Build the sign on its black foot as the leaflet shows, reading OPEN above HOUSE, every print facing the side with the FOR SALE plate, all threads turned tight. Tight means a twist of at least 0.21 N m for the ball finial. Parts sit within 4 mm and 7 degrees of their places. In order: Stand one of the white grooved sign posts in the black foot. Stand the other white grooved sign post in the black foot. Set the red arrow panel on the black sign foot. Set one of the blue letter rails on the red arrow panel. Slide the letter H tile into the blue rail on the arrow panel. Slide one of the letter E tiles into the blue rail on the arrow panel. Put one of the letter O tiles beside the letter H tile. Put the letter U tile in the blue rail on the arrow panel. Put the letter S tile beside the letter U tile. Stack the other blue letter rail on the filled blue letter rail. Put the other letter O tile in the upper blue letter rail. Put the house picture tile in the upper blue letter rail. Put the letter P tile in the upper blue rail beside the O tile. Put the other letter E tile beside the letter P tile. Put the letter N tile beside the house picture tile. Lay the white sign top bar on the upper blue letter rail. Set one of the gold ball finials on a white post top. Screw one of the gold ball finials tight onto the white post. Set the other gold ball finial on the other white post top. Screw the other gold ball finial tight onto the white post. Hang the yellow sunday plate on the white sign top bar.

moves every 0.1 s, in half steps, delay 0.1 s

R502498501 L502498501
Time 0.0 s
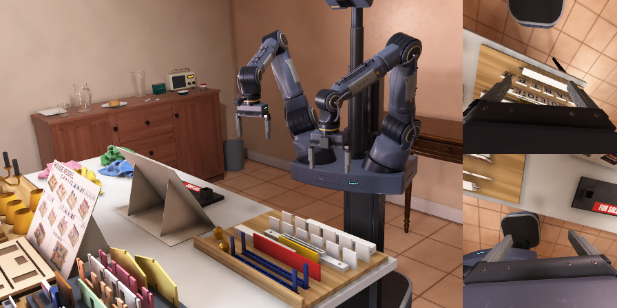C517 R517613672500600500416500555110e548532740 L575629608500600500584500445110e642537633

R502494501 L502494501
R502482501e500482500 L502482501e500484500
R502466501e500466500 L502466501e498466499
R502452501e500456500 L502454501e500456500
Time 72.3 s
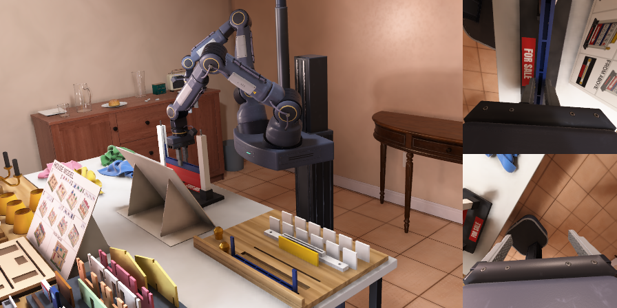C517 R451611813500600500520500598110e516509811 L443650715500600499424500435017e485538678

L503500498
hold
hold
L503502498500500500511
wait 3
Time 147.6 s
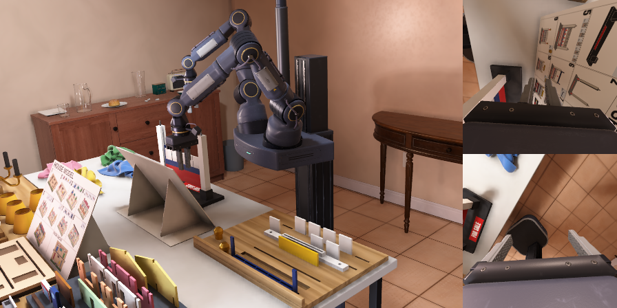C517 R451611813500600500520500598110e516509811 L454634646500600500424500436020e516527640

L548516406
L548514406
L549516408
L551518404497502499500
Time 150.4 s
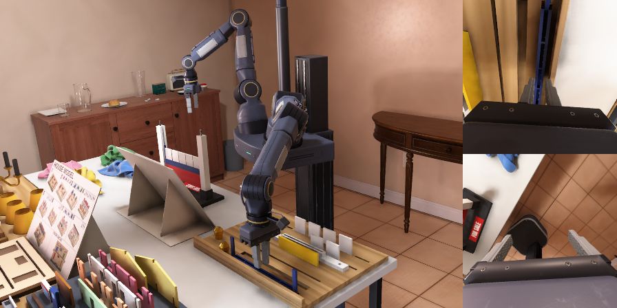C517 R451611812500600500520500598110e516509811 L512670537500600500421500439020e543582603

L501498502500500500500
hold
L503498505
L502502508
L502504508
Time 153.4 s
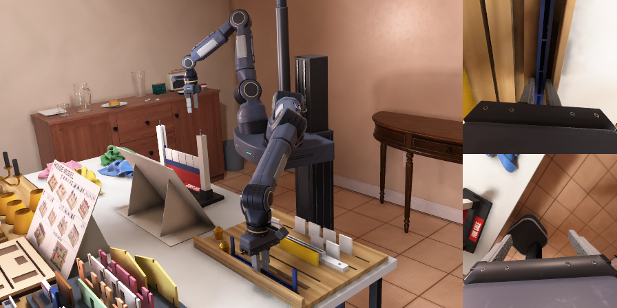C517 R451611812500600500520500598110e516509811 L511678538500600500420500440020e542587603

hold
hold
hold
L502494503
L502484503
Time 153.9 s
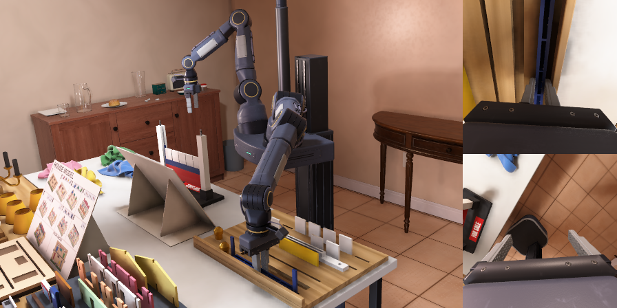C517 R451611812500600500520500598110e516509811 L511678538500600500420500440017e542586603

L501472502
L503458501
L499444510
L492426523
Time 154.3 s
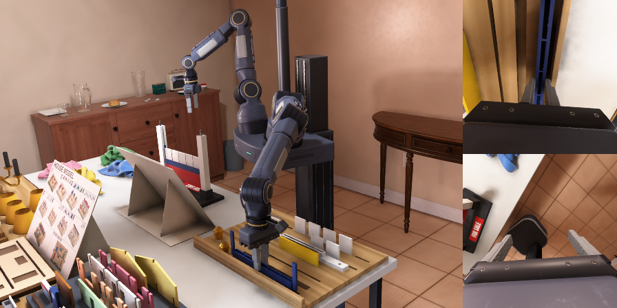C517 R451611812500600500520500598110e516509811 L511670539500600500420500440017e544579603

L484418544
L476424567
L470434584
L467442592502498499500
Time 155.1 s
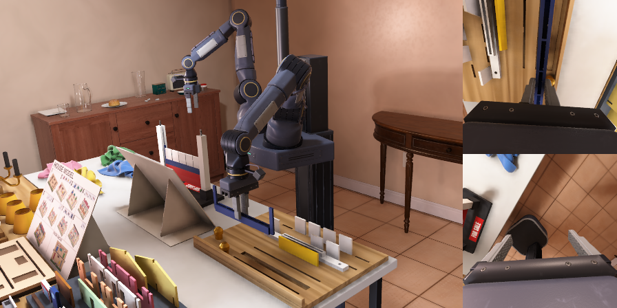C517 R451611812500600500520500598110e516509811 L498644573501600500421500439017e548543615

L462462600
L462460600
L461460598
L462460600
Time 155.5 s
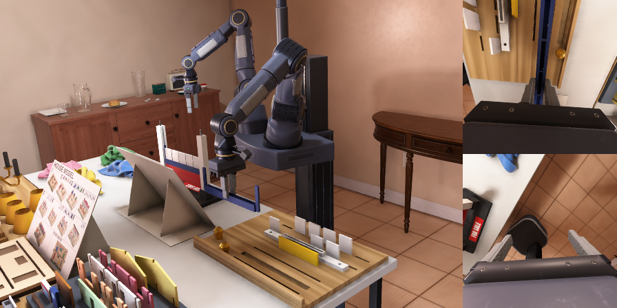C517 R451611812500600500520500598110e516509811 L489636594500600500421500438017e547532623

L462460602500498500500
L462460600
L462460600
L462460600
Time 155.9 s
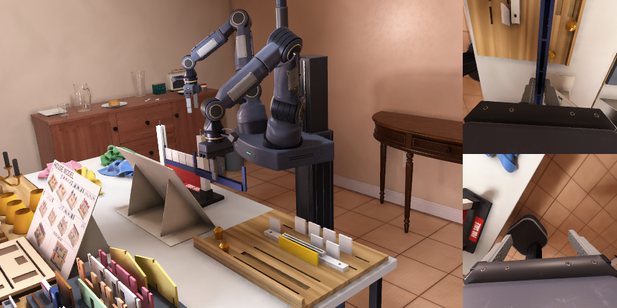C517 R451611812500600500520500598110e516509811 L481628616500600499422499437017e544525631

L464462599502498499500
L462462600
L462462600
L462460600
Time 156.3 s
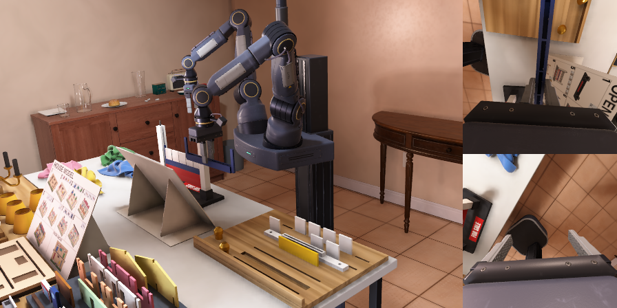C517 R451611812500600500520500598110e516509811 L472619638501600500423500437017e539521637

L464462599501498502500
L466462598
L464462599
L462460600e457504513
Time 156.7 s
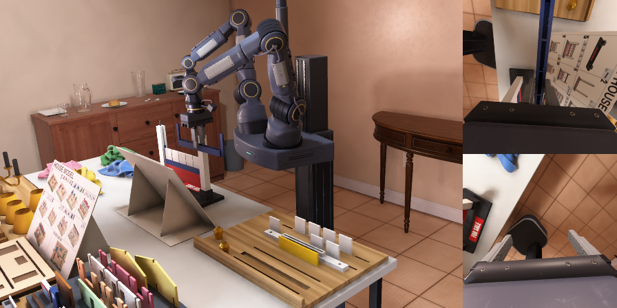C517 R451611813500600500520500598110e516509811 L464611659500600500423500436017e533519641

L463462597
L462460600
L462462600500498500500
L463460601
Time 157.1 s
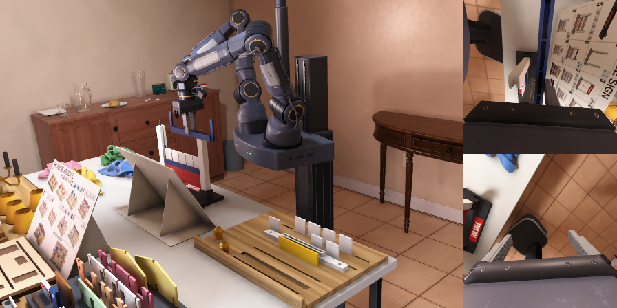C517 R451611813500600500520500598110e516509811 L456603680500600499424500435017e522520646

L462462600
L463464597
L464468599
L465476596501498502500
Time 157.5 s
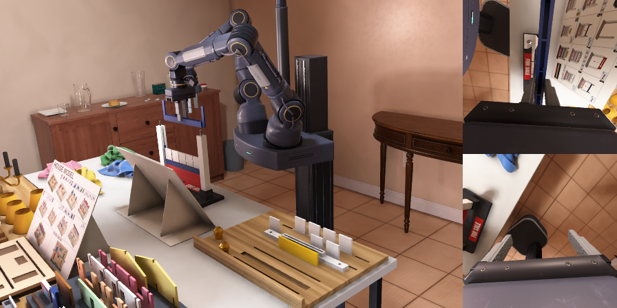C517 R451611813500600500520500598110e516509811 L447596702501600499424500435017e509522656

L470494581
L480520557
L488532532
L497530511
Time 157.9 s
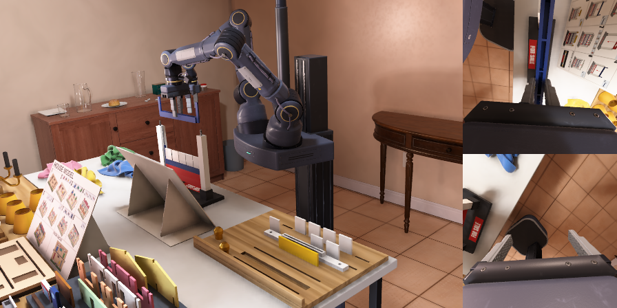C517 R451611813500600500520500598110e516509811 L442598715500600499425500434017e500526665

L503520501
hold
hold
hold
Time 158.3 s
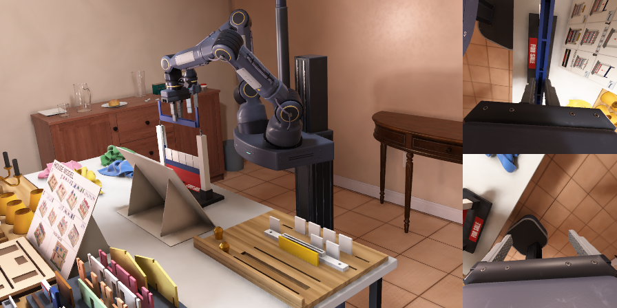C517 R451611813500600500520500598110e516509811 L442601716500600500424500434017e499526665

hold
hold
L502498496
L504500495
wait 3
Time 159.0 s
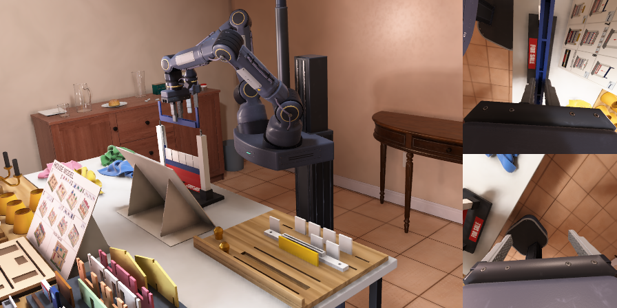C517 R451611813500600500520500598110e516509811 L442601715500600500425500434017e499526664

L502500499
L502504499
L503506498
L503508498e500498504
L503510498e498498505
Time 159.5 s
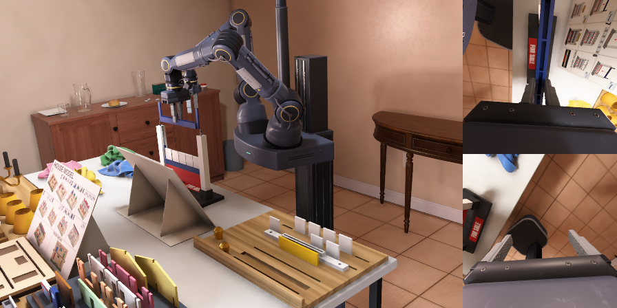C517 R451611813500600500520500598110e516509811 L442603715500600500425500434017e499526664

L504510500e498500504
L503510498e497502502
L502508499e497502502
L502508499e497502502
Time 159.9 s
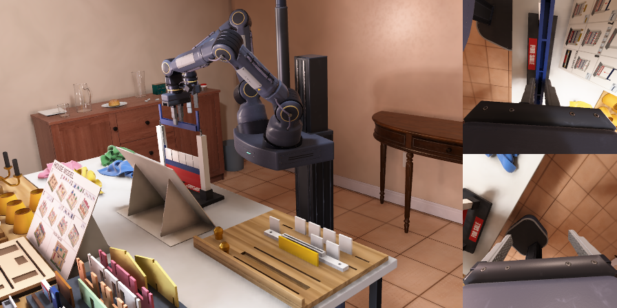C517 R451611813500600500520500598110e516509811 L442605715500600500424500434017e499526665

L503510498e498502504
L503510498e498502504
L503508501e497502502
L503508501e497502502
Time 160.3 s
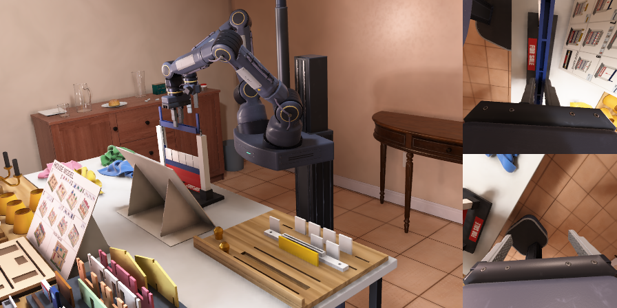C517 R451611813500600500520500598110e516509811 L442608715500600500424500434017e498526665

L503510498e497502502
L503508498e497502502
L503506498e498502504
L502504499e498502504
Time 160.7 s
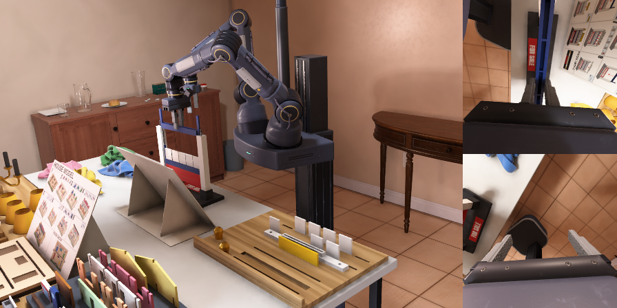C517 R451611813500600500520500598110e516509811 L442610715500600500424500434017e498527666

L502504499e497502502
Le497500502
L503500498
hold
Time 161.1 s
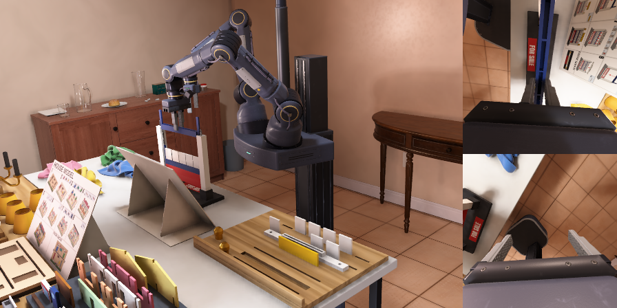C517 R451611813500600500520500598110e516509811 L442611715500600500424500434017e498527666

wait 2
L502506499
L502518499
L503538498e490508510
L504552500e487508514
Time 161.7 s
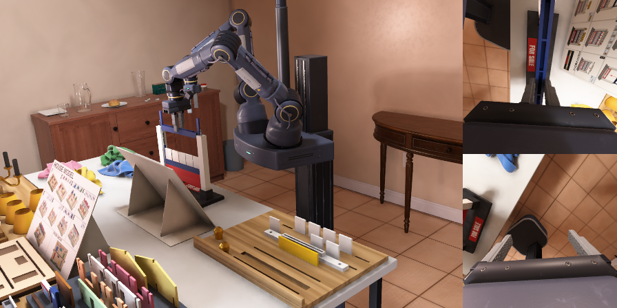C517 R451611813500600500520500598110e516509811 L442614715500600500425500434017e497528667

L503556501e484510516
L502552499e483512514
L503542498e485510511
L503526498e491506508
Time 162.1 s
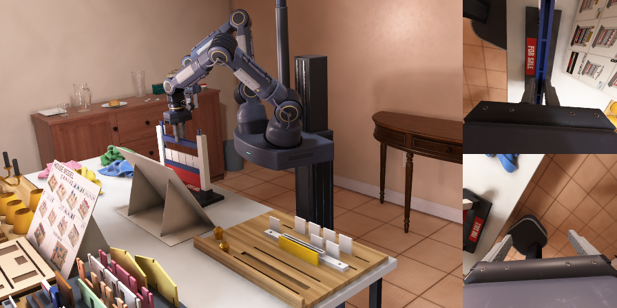C517 R451611813500600500520500598110e516509811 L442626715500600500425500434017e493530670

L502516499500502500500e494504506
L504512500e496506505
L503506501e497504502
Le498500501
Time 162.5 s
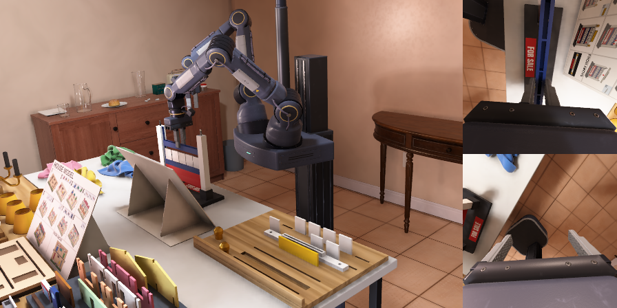C517 R451611813500600500520500598110e516509811 L442630715500600500424500435017e492531671

hold
hold
L503500498500500500511
hold
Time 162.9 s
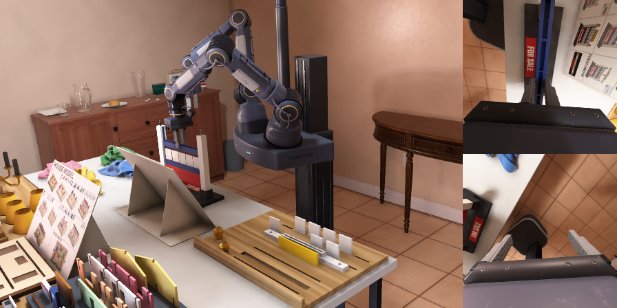C517 R451611813500600500520500598110e516509811 L442630715500600500424500435017e492530671

hold
hold
L502496499
L502488499
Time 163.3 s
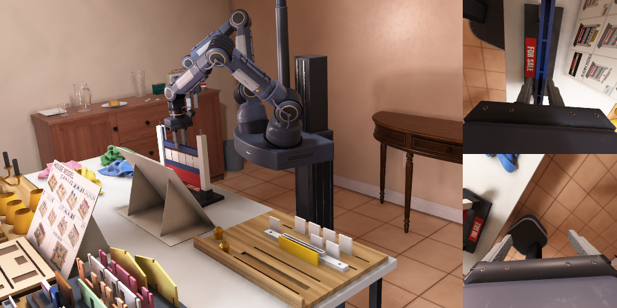C517 R451611813500600500520500598110e516509811 L442630715500600500424500435028e492531671

L502476499
L503454498
L505438493
L511430466
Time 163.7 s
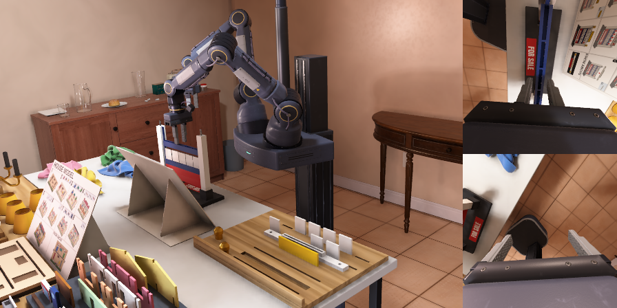C517 R451611813500600500520500598110e516509811 L443621715500600500424500435028e496527670

L516438436
L523464411
L528490399
L534506398
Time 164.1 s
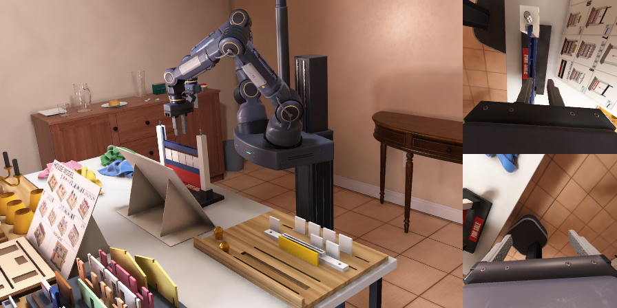C517 R451611813500600500520500598110e516509811 L447613697500600500424500435028e507522659

L541514398
L548518402
L554518405500502500492
L561518408
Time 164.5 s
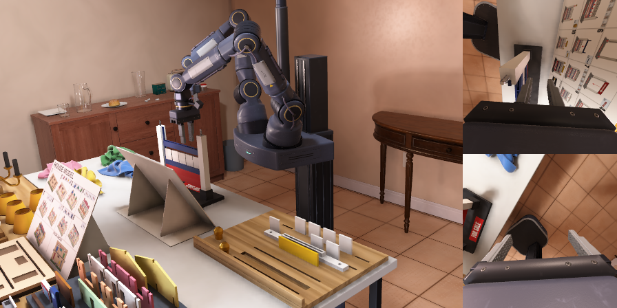C517 R451611813500600500520500598110e516509811 L456617676500600500424500436028e519519650

L564518411
L567518411
L567518416
L569520415
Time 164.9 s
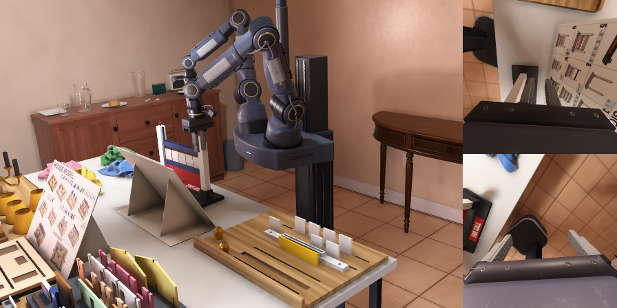C517 R451611813500600500520500598110e516509811 L470621657500600500423500436020e533516646

L568518418499502498500
L572518416
L573518417
L574520419
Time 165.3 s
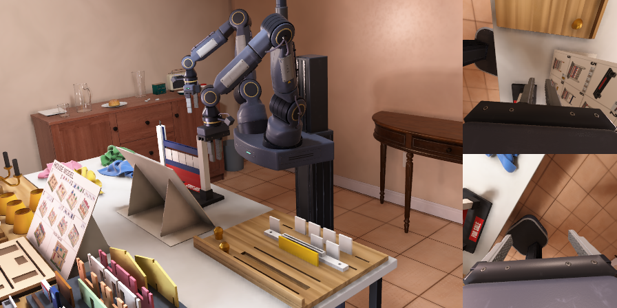C517 R451611813500600500520500598110e516509811 L485625639501600500423501436020e543515645

L575518421500502500500
L576518420
L573518422
L575520421
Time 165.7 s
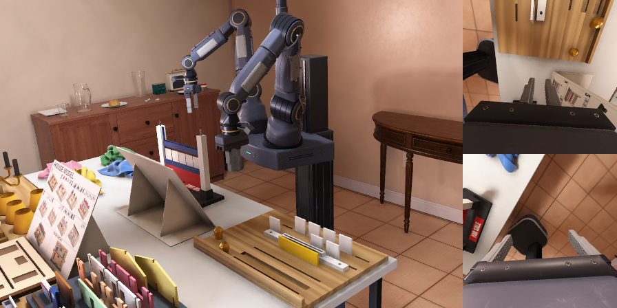C517 R451611813500600500520500598110e516509811 L501630621500600501422501437020e550515644

L574518424498502501500
L574518424
L576518423
L576518423
